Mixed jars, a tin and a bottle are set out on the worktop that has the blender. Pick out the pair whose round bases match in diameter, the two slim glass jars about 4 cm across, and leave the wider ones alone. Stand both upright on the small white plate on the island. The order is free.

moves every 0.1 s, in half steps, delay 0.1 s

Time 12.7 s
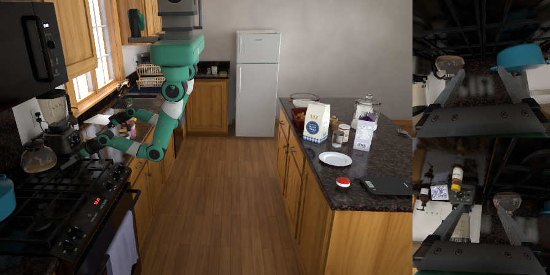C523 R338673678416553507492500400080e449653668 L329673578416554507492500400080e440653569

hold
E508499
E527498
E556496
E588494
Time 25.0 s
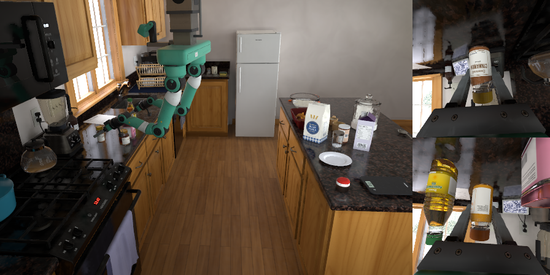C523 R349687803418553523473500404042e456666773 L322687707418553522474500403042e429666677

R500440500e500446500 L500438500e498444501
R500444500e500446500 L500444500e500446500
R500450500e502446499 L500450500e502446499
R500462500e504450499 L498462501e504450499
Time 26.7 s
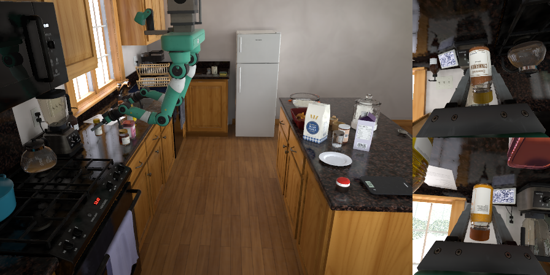C523 R333673789416553507492500400042e444653780 L325673690416553506492500400042e437653681

B502494517
B499500510
B494503517
B489505533
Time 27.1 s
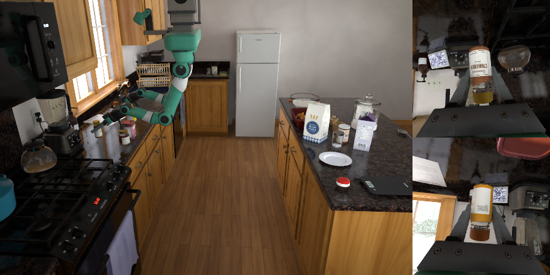C523 R329673783415553502498500400042e441653780 L327673684415553501499500400042e440653681

B485506548
B481506560
B479507568
B477507572
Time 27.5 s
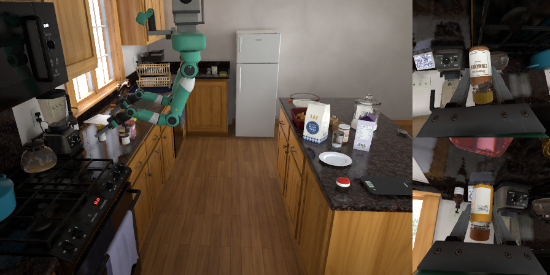C523 R330673760416553489513500401042e441653773 L342673661416553489513500401042e456653674

B477507573
B478507571
B480507566
B482506558
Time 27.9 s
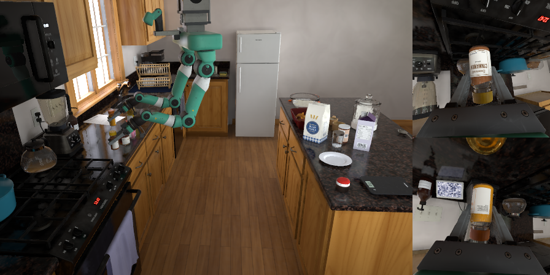C523 R337673727420553472533500406042e442653763 L370673633421553471534500406042e477653670

B486505546
L499500502500500500500 B490504532
B495502517
B498501509
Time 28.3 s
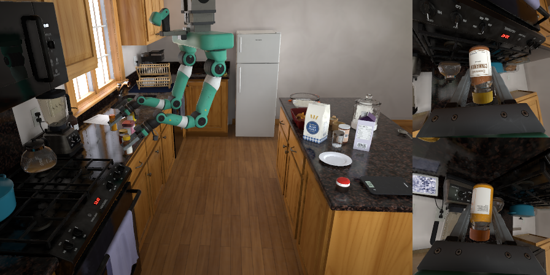C523 R344673708424553462545500411042e444653759 L389673619425553461546500411042e488653670

B497503514
B494507527
B491511542
B488514555
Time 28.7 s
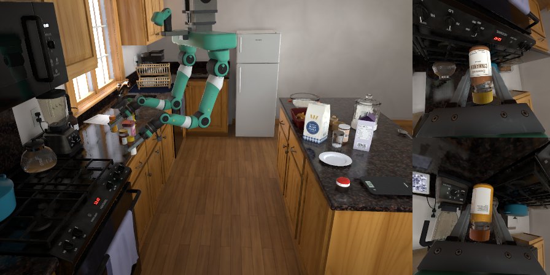C523 R347673699427553457550500414042e444653754 L397673613427553457551500414042e496653668

B486516565
L501500498 B484517571
B484518574
B484518573
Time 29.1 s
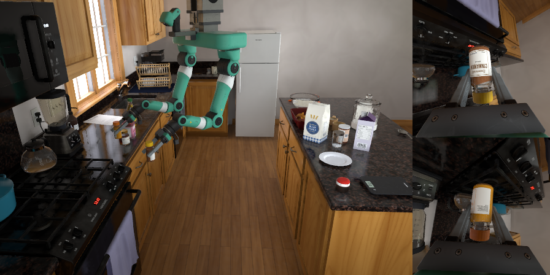C523 R364673669436553444566500425042e449653741 L430673594437553444566500425042e517653668

B485516569
B486514562
B489512552
B492510540
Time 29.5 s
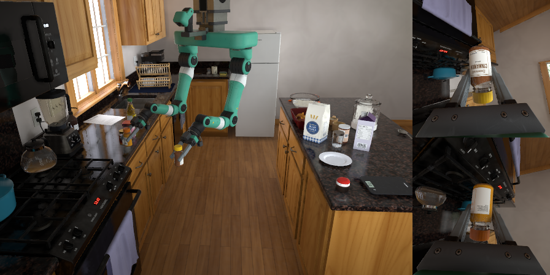C523 R387673642449553433579500439042e455653730 L466673581449553433580500440042e535653671

B495507525
B498503511
B499503509
B499506520
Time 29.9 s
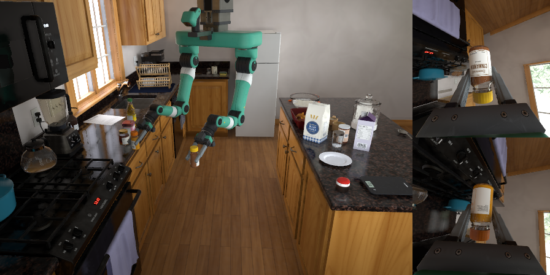C523 R395673634453553429583500445042e457653727 L479673579454553429584500445042e540653672

B498512536
B497516550
B496520561
B495523568
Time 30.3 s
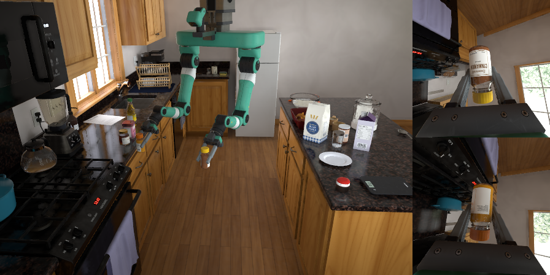C523 R411673619462553424589500455042e463653717 L500673574462553424590500455042e553653674

B494524572
B494524574
B494523571
B495521565
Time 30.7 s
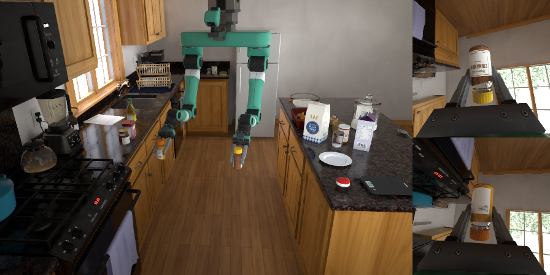C523 R446673596479553418597500475042e475653703 L543673571479553418597500476042e573653680

B496518555
B497514544
B498510530
B499505515
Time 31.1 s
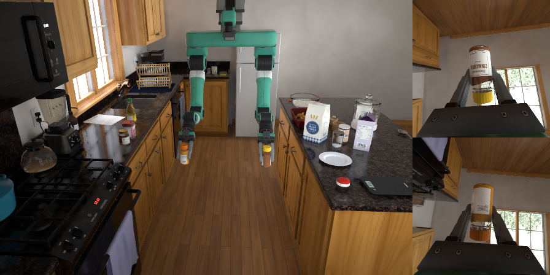C523 R473673585492553416600500490042e485653696 L573673575492553416600500491042e584653687

B501503508
B502504515
B503509530
B504514545
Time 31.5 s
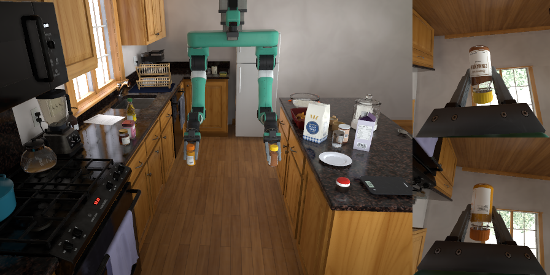C523 R481673582496553415600500495042e488653692 L581673576496553415600500495042e588653688

B506518557
B507521566
B507523572
B506523574
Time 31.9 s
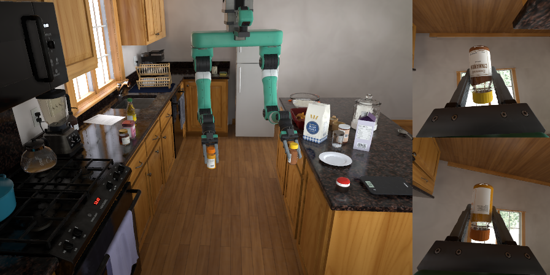C523 R513673571510553416599500512042e502653681 L613673583511553416599500513042e601653695

B506523573
B506521569
B506519561
B505516551
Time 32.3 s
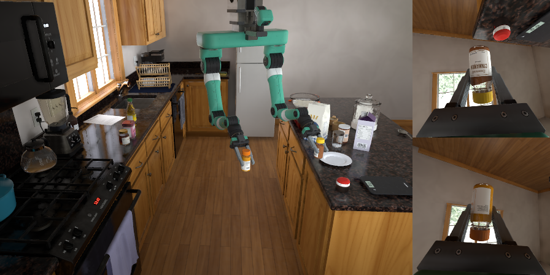C523 R555673566528553420594500533042e520653671 L649673599528553420594500533042e613653706

B504512538
B502507523
B501502509
hold
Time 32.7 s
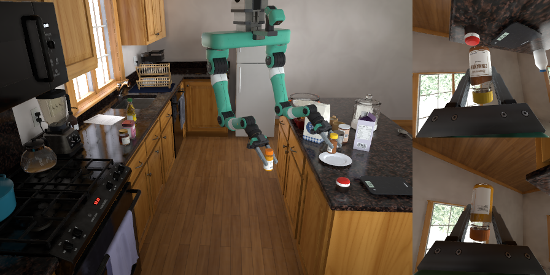C523 R574673567536553423591500542042e527653669 L665673609536553423590500543042e617653710

hold
hold
hold
B500501502
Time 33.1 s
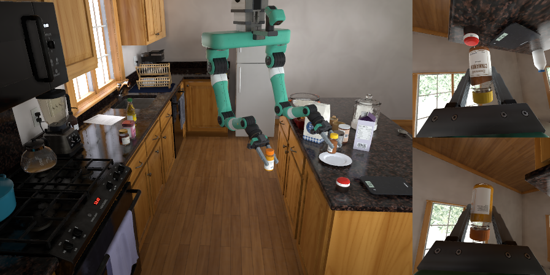C523 R573673567536553423591500542042e526653669 L664673609536553423590500543042e617653710

B500506511
B500515526
B500526544
B499534557
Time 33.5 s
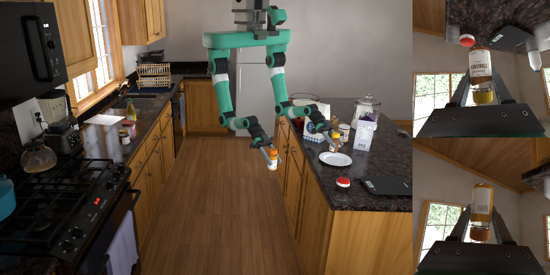C523 R584673570540553425588500547042e535653669 L673673616540553425588500547042e622653717

B498539565
B498539567
B499537564
B499532556
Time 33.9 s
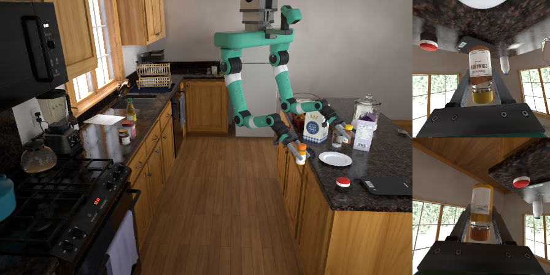C523 R626673585553553434578500562042e558653673 L704673647553553434578500563042e635653737

B499524542
B499514525
hold
hold
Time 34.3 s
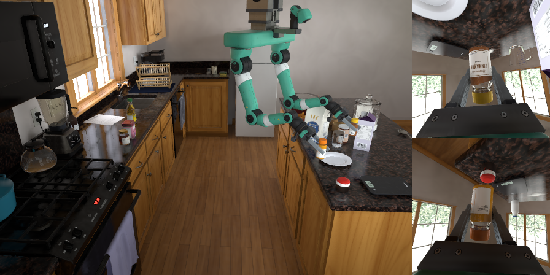C523 R648673597560553440571500571042e568653676 L719673668560553440570500571042e639653746

hold
hold
hold
L489512494500504500500
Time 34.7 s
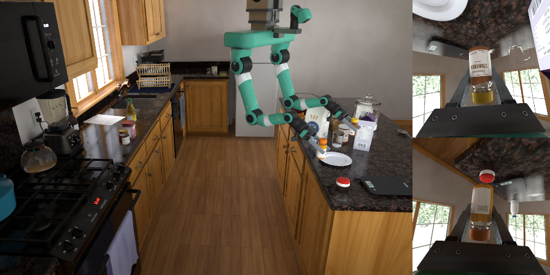C523 R647673597560553440571500571042e568653676 L718673667560553440570500571042e639653746

L473526487500508500500
L455546480500512500500
L441558472500516500500
L429570466500520500500
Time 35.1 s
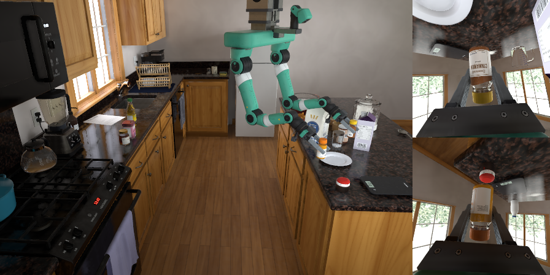C523 R647673597560553440571500571042e568653676 L713678665557553438574500568042e636654747

L425578465500522500500
L429580466500522500500
L441576469499520501500
L459568473500514500500
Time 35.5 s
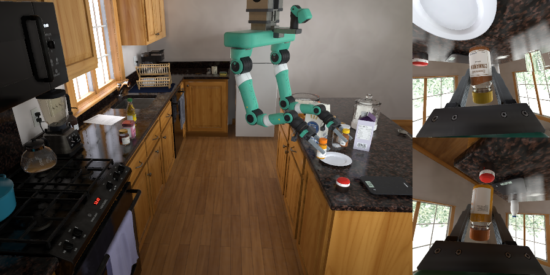C523 R647673597560553440571500571042e568653676 L701691659550553431581500558042e633655749

L476562476500510500500
L489550480
L499538484
L503524492
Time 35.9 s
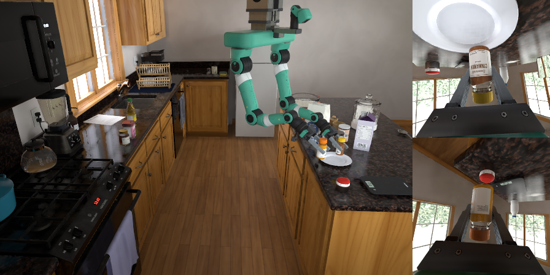C523 R647673597560553440571500571042e568653676 L697701655546553429584500554042e634654747

hold
hold
L500500500
hold
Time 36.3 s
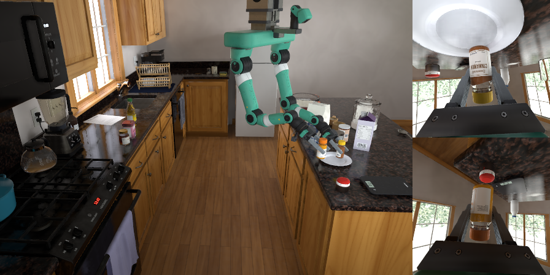C523 R647673597560553440571500571042e568653676 L698703654546553429584500554042e634654746

hold
L500502500
L501506499
L504510496
L504512496
L506512497
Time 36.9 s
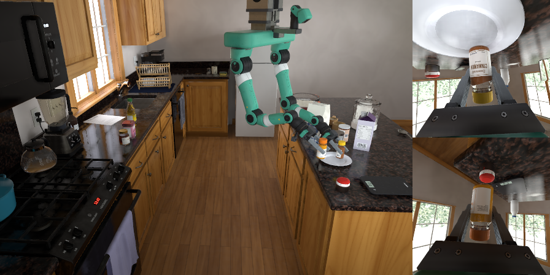C523 R647673597560553440571500571042e568653676 L698704654546553429584500554042e635653745

L506512497
L504512496
L501514499
L500512500
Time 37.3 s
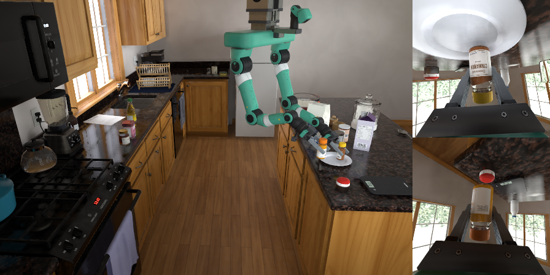C523 R647673597560553440571500571042e568653676 L699706653546553429584500554042e636653743

L500510500
L500508500
L500508500
L500508500
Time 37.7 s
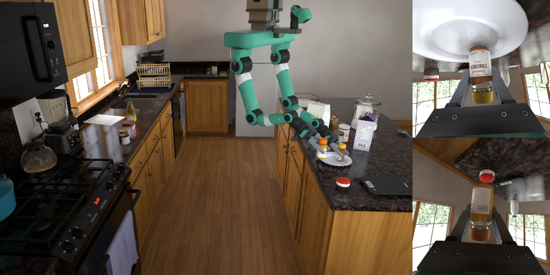C523 R647673597560553440571500571042e568653676 L699708653546553429584500554042e636652743

L500508500
L500510500
L500500500
hold
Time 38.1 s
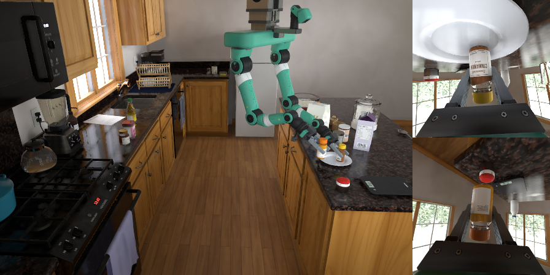C523 R647673597560553440571500571042e568653676 L699708653546553428584500554042e637652743

hold
hold
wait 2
L500500500500500500526
hold
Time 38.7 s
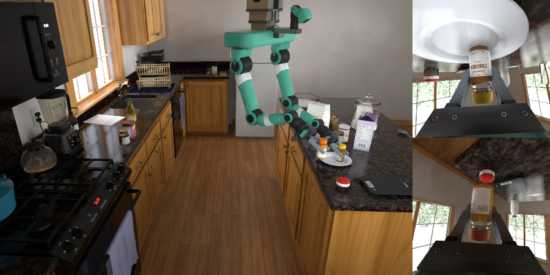C523 R647673597560553440571500571042e568653676 L699708653546553429584500554042e637652743

L500498500
hold
hold
hold
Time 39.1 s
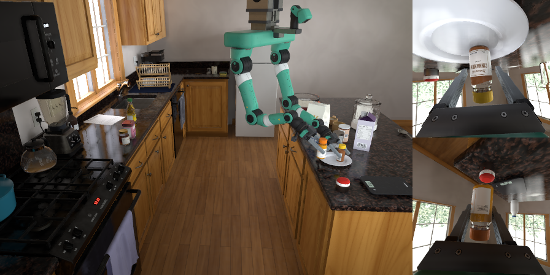C523 R647673597560553440571500571042e568653676 L699708653546553429584500554068e636652743

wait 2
L490486513
R501500504 L482470527499500501500
R510506518500496500500 L472448545
R520512540500490500500 L469430557
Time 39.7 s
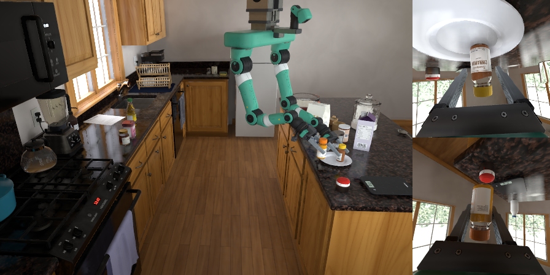C523 R647673597560553440571500571042e568653676 L696704657545553428584500554068e633655748

R534522565500482500500 L477410559499498499500
R545528588500478500500 L492396554497496497500
R557534607500472500500 L521388541496494496500
R561540620500470500500 L550388527493492496500
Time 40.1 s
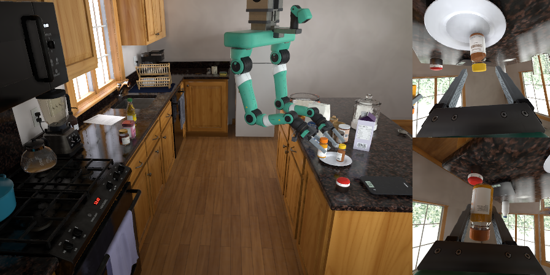C523 R654678610566553447562500578042e566654681 L694688666547552429583500555068e626657757

R562542624500468500500 L574394520490490493500
R564542626500468500500 L588402517489488492500
R564542626500468500500 L591414517489488492500
R564542629501466499500 L585426517490488493500
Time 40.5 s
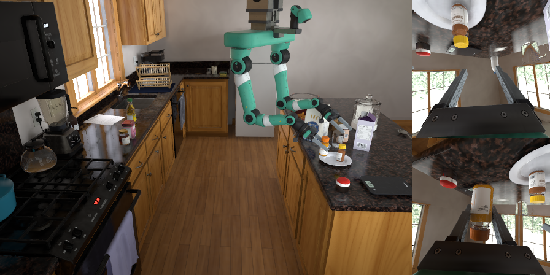C523 R665685631575553460547501588042e565655686 L707671669553546429580500560068e631656754

R562542627501466499500 L571440514492490494500
R562542624501468501500 L554454511494492494500
R562542613501470501500 L534472506
R561544595501474501500
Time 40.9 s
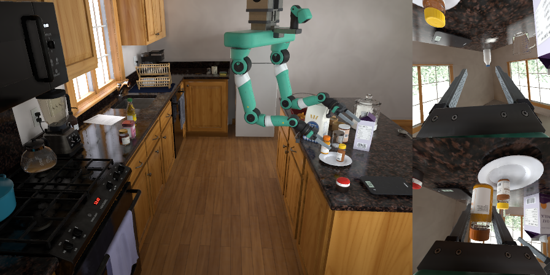C523 R675692652581553474531500595042e568655688 L717663671558542430577500564068e637655752

R558546566500482500500
R554546540500488500500
R545542517
R535534504
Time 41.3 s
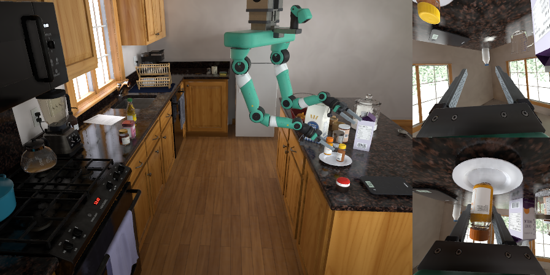C523 R684700661583553481522500598042e576653688 L718662671558541430577500564068e637654751

R521522499
hold
hold
hold
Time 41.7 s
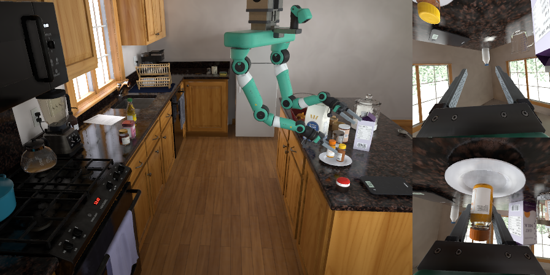C523 R687703660583553481522500598042e580651687 L718663671558541430577500564068e637654751

hold
R501502499
R503506500
R504510501501500499500
R504510501
R506512500
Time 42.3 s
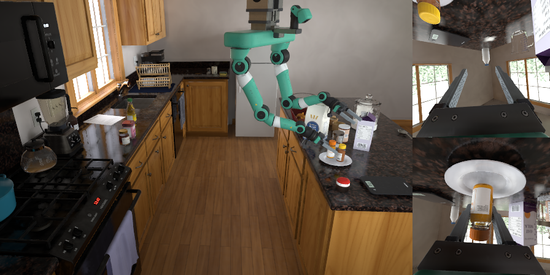C523 R687704660583553482522500598042e581650687 L718663671558541430577500564068e637654751

R506512500
R504512501
R503512503
R503512500
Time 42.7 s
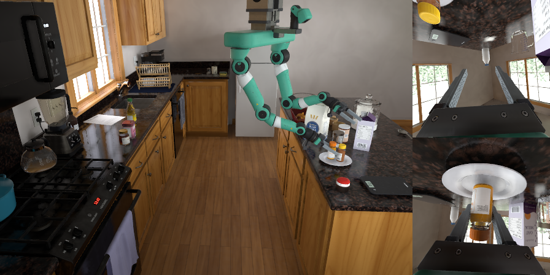C523 R688706661583553482522500598042e582649686 L718663671558541430577500564068e637654751

R503512500
R501512499
R500510500
R500510500
